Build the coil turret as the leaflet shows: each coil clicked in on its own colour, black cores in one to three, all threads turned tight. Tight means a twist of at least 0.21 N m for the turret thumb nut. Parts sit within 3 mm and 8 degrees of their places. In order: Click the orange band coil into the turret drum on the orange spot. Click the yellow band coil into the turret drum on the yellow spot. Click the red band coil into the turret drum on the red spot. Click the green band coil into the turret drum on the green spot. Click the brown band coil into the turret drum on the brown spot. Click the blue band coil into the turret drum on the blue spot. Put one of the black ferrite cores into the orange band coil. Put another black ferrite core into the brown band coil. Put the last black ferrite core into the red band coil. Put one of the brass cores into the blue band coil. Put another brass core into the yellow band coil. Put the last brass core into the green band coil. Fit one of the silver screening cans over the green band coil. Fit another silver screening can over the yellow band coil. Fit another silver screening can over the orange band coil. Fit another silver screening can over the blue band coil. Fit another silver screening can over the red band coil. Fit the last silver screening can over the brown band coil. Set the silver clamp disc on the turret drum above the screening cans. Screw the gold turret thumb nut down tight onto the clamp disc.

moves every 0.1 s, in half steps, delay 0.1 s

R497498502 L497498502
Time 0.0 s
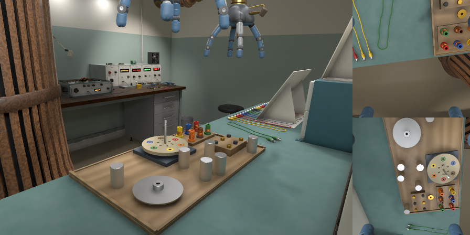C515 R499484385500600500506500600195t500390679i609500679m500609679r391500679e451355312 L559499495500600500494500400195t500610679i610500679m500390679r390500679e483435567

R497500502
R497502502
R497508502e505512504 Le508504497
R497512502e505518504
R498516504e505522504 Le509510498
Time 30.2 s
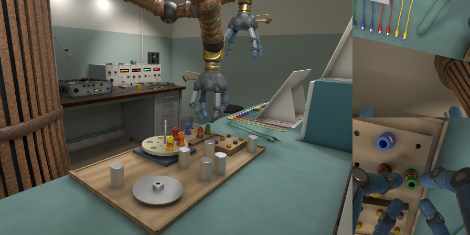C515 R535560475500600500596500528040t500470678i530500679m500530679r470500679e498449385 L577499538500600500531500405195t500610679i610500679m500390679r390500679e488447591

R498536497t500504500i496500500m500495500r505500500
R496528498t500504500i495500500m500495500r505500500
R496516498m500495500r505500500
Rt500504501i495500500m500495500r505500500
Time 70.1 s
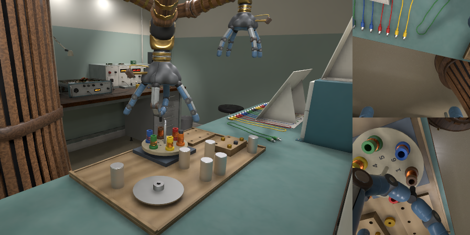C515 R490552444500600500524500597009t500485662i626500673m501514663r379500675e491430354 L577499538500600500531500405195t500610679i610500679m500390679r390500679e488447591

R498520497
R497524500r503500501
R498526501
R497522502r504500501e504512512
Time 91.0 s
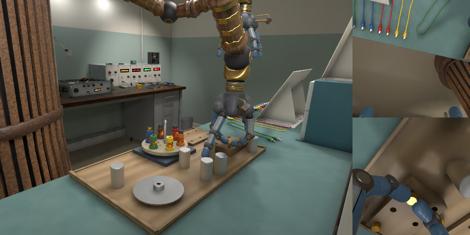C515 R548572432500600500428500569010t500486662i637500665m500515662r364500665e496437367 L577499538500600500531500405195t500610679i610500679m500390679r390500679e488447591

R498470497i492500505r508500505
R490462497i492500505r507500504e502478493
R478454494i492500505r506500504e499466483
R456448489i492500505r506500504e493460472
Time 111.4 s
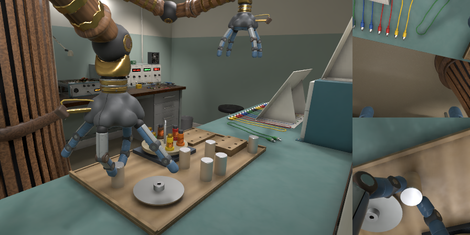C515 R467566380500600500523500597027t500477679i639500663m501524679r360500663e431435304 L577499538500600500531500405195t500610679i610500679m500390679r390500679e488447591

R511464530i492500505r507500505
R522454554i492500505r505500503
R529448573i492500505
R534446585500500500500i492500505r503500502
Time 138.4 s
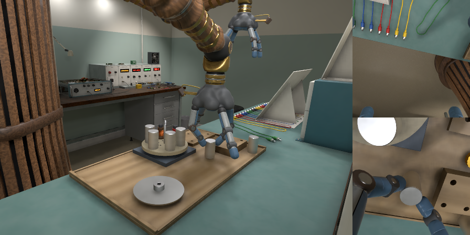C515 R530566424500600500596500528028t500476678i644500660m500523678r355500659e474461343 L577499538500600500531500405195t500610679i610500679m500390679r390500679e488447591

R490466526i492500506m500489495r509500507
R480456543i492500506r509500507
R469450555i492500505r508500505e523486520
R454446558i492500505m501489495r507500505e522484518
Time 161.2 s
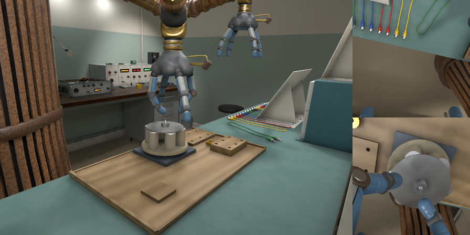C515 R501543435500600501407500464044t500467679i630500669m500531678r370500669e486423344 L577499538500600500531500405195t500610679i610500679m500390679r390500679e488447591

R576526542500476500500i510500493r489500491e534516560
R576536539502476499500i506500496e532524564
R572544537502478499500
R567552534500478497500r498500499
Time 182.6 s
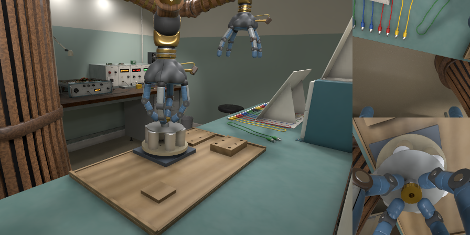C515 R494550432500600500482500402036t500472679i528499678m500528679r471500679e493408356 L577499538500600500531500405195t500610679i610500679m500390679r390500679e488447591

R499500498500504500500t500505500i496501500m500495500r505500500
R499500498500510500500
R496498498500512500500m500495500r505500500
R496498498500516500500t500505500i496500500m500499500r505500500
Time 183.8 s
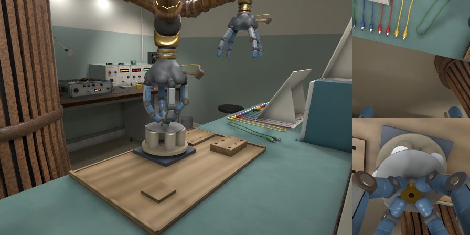C515 R494550432500600500402500480025t500478678i522500678m500523679r477500678e485425343 L577499538500600500531500405195t500610679i610500679m500390679r390500679e488447591

R497498500500602500500i482500490
R497498500499602498500
R497498500499602498500e471558485
R497498500500604500500
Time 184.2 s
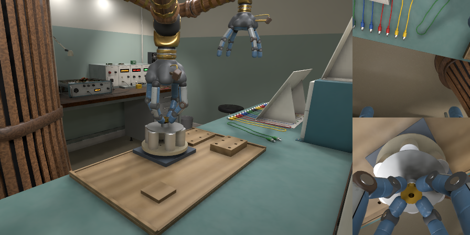C515 R494550432500600500411500546025t500478678i522500678m500523679r477500678e477440337 L577499538500600500531500405195t500610679i610500679m500390679r390500679e488447591

R497498500500606500500
R498498501500606500500
R498498501499606498500
R497498500499606498500e461568502
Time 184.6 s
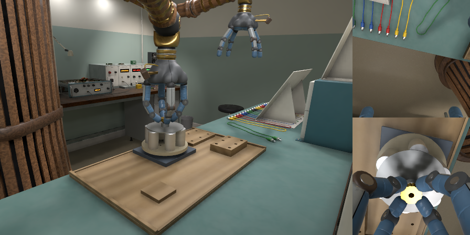C515 R494550432500600500482500598025t500478678i523500678m500523679r477500678e468454334 L577499538500600500531500405195t500610679i610500679m500390679r390500679e488447591

R498498501500606500500
R498498501500606500500
R497498500499606498500
R497498500499606498500e453572521
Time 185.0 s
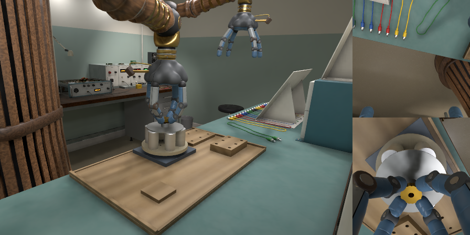C515 R494550432500600500559500581025t500478678i523500678m500523678r477499678e458471334 L577499538500600500531500405195t500610679i610500679m500390679r390500679e488447591

R497498500500606500500
R497498500500606500500
R497498500500608500500e448572538
R497498500499608498500
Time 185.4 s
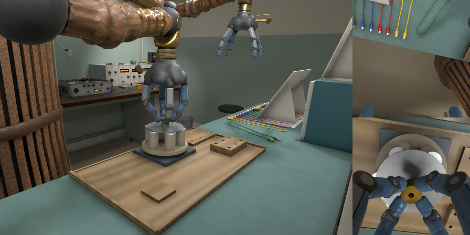C515 R494550432499600500599501512025t500478678i522500678m500523678r477499678e446487339 L577499538500600500531500405195t500610679i610500679m500390679r390500679e488447591

R497498500499606498500
R498498501499606498500
R497498500500606500500e449564565
R497498500500606500500t500514493m500480490r520502490
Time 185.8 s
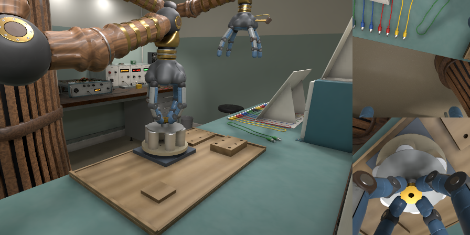C515 R494550432499600500576501436025t500478678i522500678m500523678r477499678e432504351 L577499538500600500531500405195t500610679i610500679m500390679r390500679e488447591

R497498500499582498500
R497498500499538498500
hold
hold
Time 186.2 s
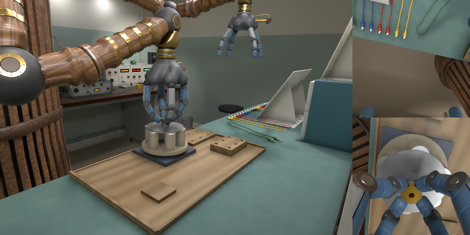C515 R494550432499600501529501404025t500478678i522500678m500523679r477501679e423513362 L577499538500600500531500405195t500610679i610500679m500390679r390500679e488447591

R499498498500494500500t500510495i486500493m500484492r515500492e519486485
R499498498500490500500t500503499i495500498m500494498r505500498e526480475
R499498498500490500500t500499500i501500500m500501500r499500500e525478473
R497498500500482500500t500499500r499501500e526476472
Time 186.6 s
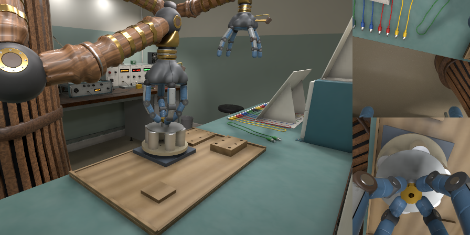C515 R494550432499600500532500405026t500478679i523500678m500523679r477500679e426511359 L577499538500600500531500405195t500610679i610500679m500390679r390500679e488447591

R497500500500448500500t500499499i502500499m501502499r499501499
R499500498502412499500t500498499i502500499m501502499r498501499e553442441
R499498498502396499500t500497500i503500500m501503500r497501500
R498498497501394502500e563424444
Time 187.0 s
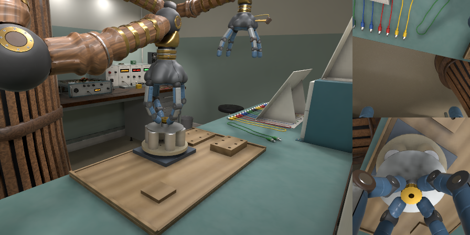C515 R494550432500600499565499424031t500476678i525501677m500526679r474500679e434503350 L577499538500600500531500405195t500610679i610500679m500390679r390500679e488447591

R496498498501394502500t500498500i501500500
R497498500501394502500i501500501r499500500
R497498500501394502500t500499500r499499500e560424466
R499498498501394502500
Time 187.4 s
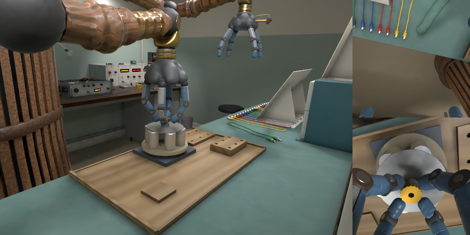C515 R494550432500600499600500496036t500473678i527501678m501528679r472501679e447486339 L577499538500600500531500405195t500610679i610500679m500390679r390500679e488447591

R499498498501404502500i501499500
R497498500503414500500m499500499
R497498500503414500500e529454492
R496498498500404500500
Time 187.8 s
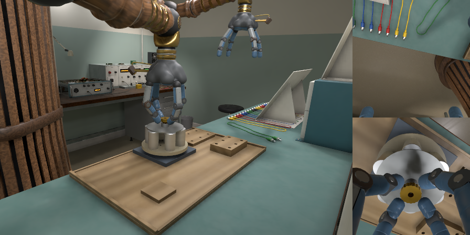C515 R494550432500600500576500565036t500472678i528500678m501528679r472500679e458471335 L577499538500600500531500405195t500610679i610500679m500390679r390500679e488447591

R499498498500396500500
R499500498500394500500
R499500498500394500500
R497498500501394502500
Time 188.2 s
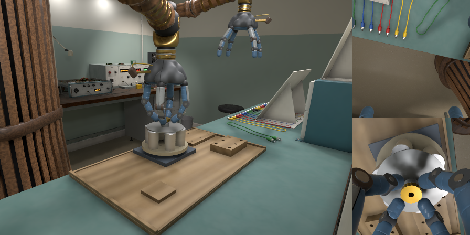C515 R494550432501600499510500600036t500472679i528500678m500528678r472500679e467458334 L577499538500600500531500405195t500610679i610500679m500390679r390500679e488447591

R497498500501394502500e545426513
R497498500500394500500
R499498498500396500500
R497498500500398500500
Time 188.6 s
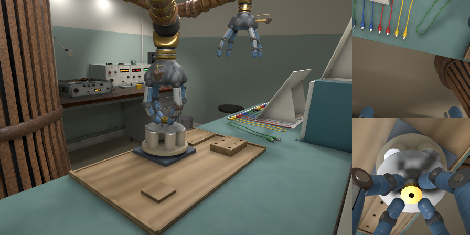C515 R494550432500600500434501575036t500472679i528500678m500528678r472500679e476442336 L577499538500600500531500405195t500610679i610500679m500390679r390500679e488447591

R499498498500398500500
R497498500501398502500
R498498497501400502500e532436531
R499498498500400500500
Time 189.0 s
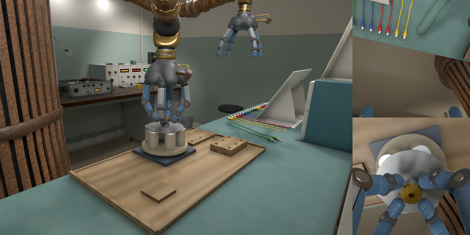C515 R494550432500600500400500506036t500472679i528500678m500528678r472500679e483429341 L577499538500600500531500405195t500610679i610500679m500390679r390500679e488447591

R497498500500398500500
R497498500500398500500
R499498498500400500500
R499498498501400502500
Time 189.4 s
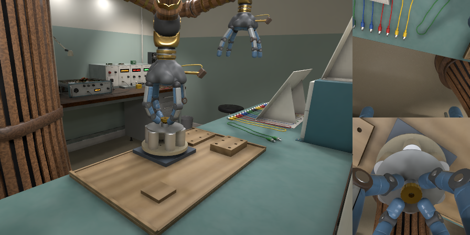C515 R494550432500600500425500434036t500472679i528500678m500528678r472500679e490416349 L577499538500600500531500405195t500610679i610500679m500390679r390500679e488447591

R496498498501404502500
R498498497500438500500e515466532
R499498498500478500500
hold
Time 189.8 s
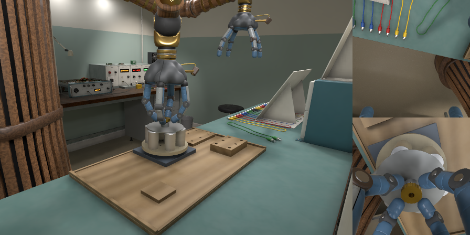C515 R494550432500600500480500402036t500472679i528500678m500528678r472500679e494407357 L577499538500600500531500405195t500610679i610500679m500390679r390500679e488447591

hold
hold
hold
R496500498500504500500t500504500i496500500m500496500r505500500
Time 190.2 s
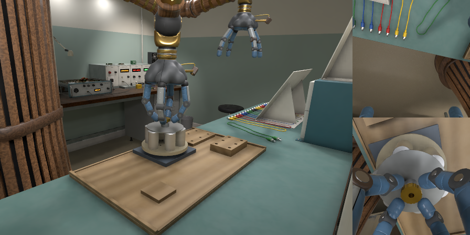C515 R494550432499600500481500402036t500472679i528500678m500528678r472500679e494406358 L577499538500600500531500405195t500610679i610500679m500390679r390500679e488447591

R496500498500508500500
R497498500502510499500t500504500r505500500
R499498498502518499500t500504500i496500500m500496500r505500500
R499500498500550500500t500505500i496500500m500501500r501500499
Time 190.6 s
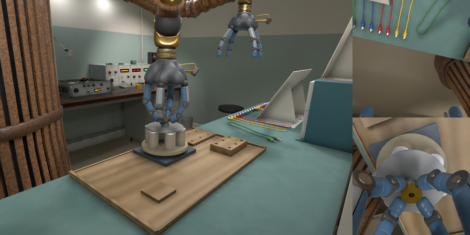C515 R494550432500600500476500403030t500476679i525500679m500525679r475500679e493407357 L577499538500600500531500405195t500610679i610500679m500390679r390500679e488447591

R496500498500582500500t500499500i499501500
R496500498500598500500t500504497i494501496m500492496r509499495
R498502497500602500500t500509494i486501492m500483492r517499492
R496500498499602498500t500515492i479501488m500478489r521500489
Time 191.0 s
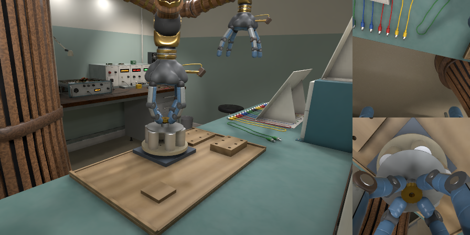C515 R494550432500600501429500429029t500476679i525499679m500526679r476500679e490415349 L577499538500600500531500405195t500610679i610500679m500390679r390500679e488447591

R497498500499602498500t500513493m499481490e478550472
R497500500500602500500
R497498500500602500500r519499490
R497498500500600500500
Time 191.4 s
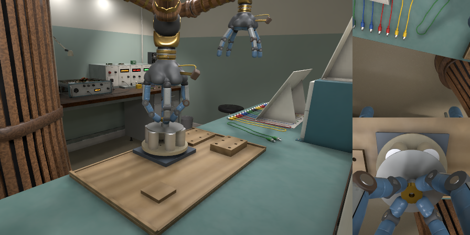C515 R494550432500600500400500500025t500478678i523499678m501523678r478501678e484427342 L577499538500600500531500405195t500610679i610500679m500390679r390500679e488447591

R497498500500600500500
R497498500500602500500
R497500500499604498500e469562486
R497498500499606498500
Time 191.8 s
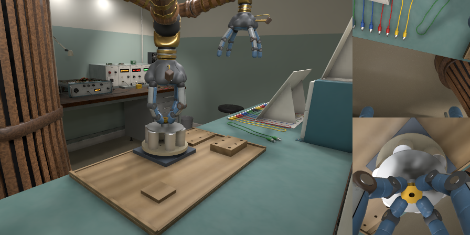C515 R494550432500600501429499570025t500478678i523499678m501523678r478501678e476442336 L577499538500600500531500405195t500610679i610500679m500390679r390500679e488447591

R497498500500608500500
R497500500500606500500r519498490
R497498500500606500500e461568502
R497498500500606500500
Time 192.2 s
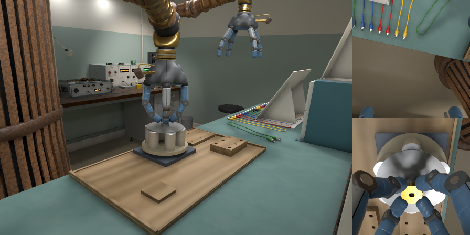C515 R494550432500600500502500600025t500478678i523499678m501523678r478501678e467457333 L577499538500600500531500405195t500610679i610500679m500390679r390500679e488447591

R497500500500606500500
R498498501500606500500
R498498501500606500500e455572520
R498500501500606500500
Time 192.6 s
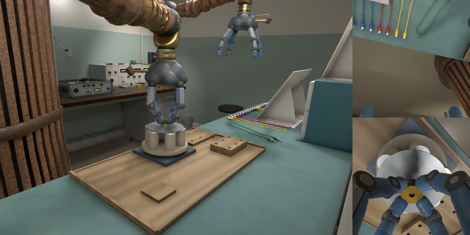C515 R494550432500600500574500567025t500478678i523499678m501523678r478500678e456473334 L577499538500600500531500405195t500610679i610500679m500390679r390500679e488447591

R498498501499606498500
R498498501499608498500e450572537
R498500501500608500500
R498500501500606500500i481503489m498482490r518498490
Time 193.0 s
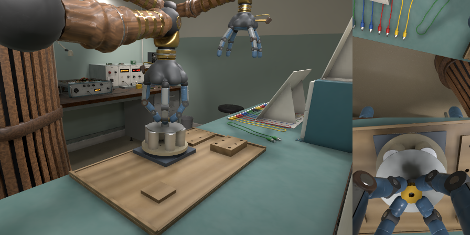C515 R494550432500600500600500492025t500478678i523499678m501523678r478500678e444489340 L577499538500600500531500405195t500610679i610500679m500390679r390500679e488447591

R498498501499606498500e447570556
R500498500499606498500
R500500500499606498500
R497498500499582498500e460546556
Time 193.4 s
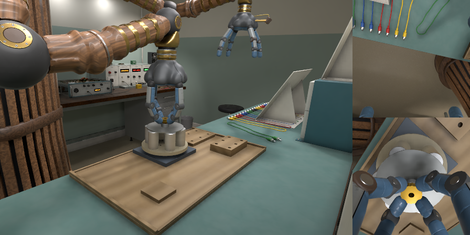C515 R494550432499600500562501422025t500478678i522499677m500523678r478500678e431505352 L577499538500600500531500405195t500610679i610500679m500390679r390500679e488447591

R497498500499538498500
hold
Ri481501490
Rt500509496i487500494m500487494r513499494
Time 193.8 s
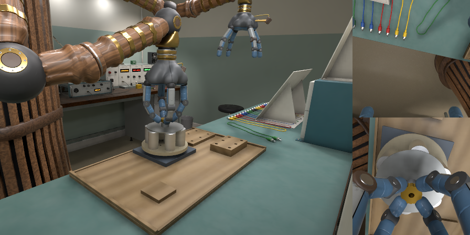C515 R494550432499600500529500404025t500478678i522500677m499523678r478500678e425512360 L577499538500600500531500405195t500610679i610500679m500390679r390500679e488447591

R499498498500498500500t500504498i494500497m500494497r507499497
R499498498500494500500t500501500i499500500m500499500r501500500e516486485
R499500498500490500500t500499500i501500500m500501500r499500500e523478474
R499500498502490499500t500499499i501500499m500501499r499500499e525478473
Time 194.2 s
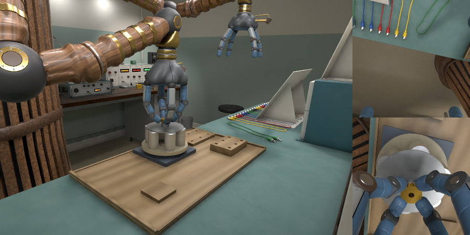C515 R494550432499600500531500405027t500477678i523500678m499524678r477499679e426510358 L577499538500600500531500405195t500610679i610500679m500390679r390500679e488447591

R499500498502468499500t500498499i502500499m500502499r498500499
R497500500500428500500t500498499e549448449
R497498500500402500500i502500500m501502500r499501500
R498498497501394502500t500499500i501500500
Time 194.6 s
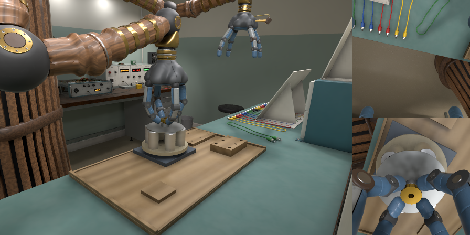C515 R494550432500600499557500418032t500475678i525500677m499526678r474499678e434503350 L577499538500600500531500405195t500610679i610500679m500390679r390500679e488447591

R496498498501392502500r499500500e563424451
R499498498503392500500
R499498498503394500500t500498501i501500501m500500501r498500500
R497498500501394502500i502500501m500501501e557422473
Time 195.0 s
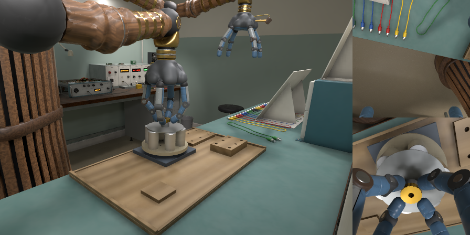C515 R494550432500600499599500486033t500474678i526500677m500527678r473499678e447486339 L577499538500600500531500405195t500610679i610500679m500390679r390500679e488447591

R497498500500400500500
R499498498500410500500e537450489
R499498498501416502500
R497500500501408502500
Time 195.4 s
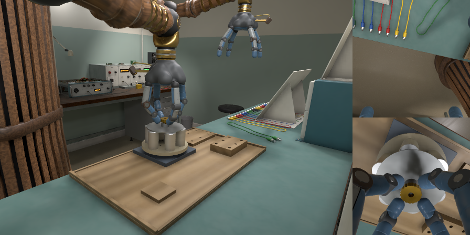C515 R494550432501600499581500558036t500472678i528500678m500528679r472500678e457472335 L577499538500600500531500405195t500610679i610500679m500390679r390500679e488447591

R497498500500400500500
R496498498500396500500
R499498498501394502500
R499498498501394502500e545428508
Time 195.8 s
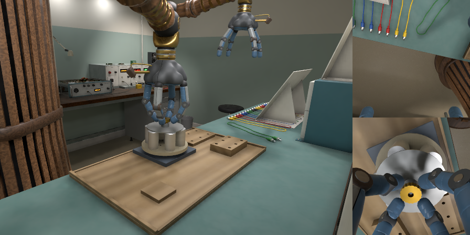C515 R494550432501600499520500598036t500472678i528500678m500528679r472500678e467458334 L577499538500600500531500405195t500610679i610500679m500390679r390500679e488447591

R499498498500394500500
R497498500500394500500
R497498500500394500500e539432518
R497498500501396502500
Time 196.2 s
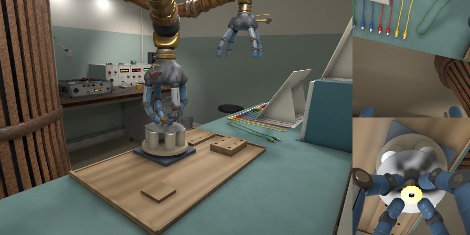C515 R494550432500600500442501582036t500472678i528500678m500528679r472500678e476443336 L577499538500600500531500405195t500610679i610500679m500390679r390500679e488447591

R497498500501398502500
R499498498500398500500e532438525
R498498497502398499500
R497498500500400500500
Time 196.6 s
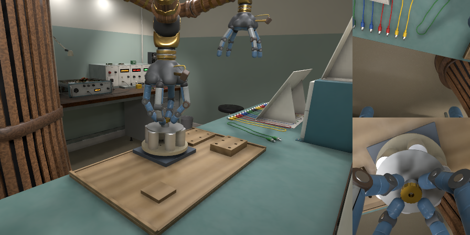C515 R494550432500600500401500516036t500472678i528500678m500528679r472500678e484429342 L577499538500600500531500405195t500610679i610500679m500390679r390500679e488447591

R497498500500400500500e530446538
R499498498500398500500
R499498498500398500500
R497498500501400502500e524448544
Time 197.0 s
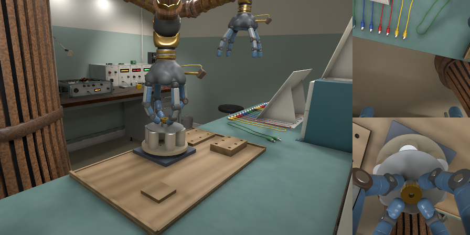C515 R494550432500600500413500450036t500472678i528500678m500528679r472500678e490416349 L577499538500600500531500405195t500610679i610500679m500390679r390500679e488447591

R496500498501400502500
R498500497500418500500
R498500497500458500500
hold
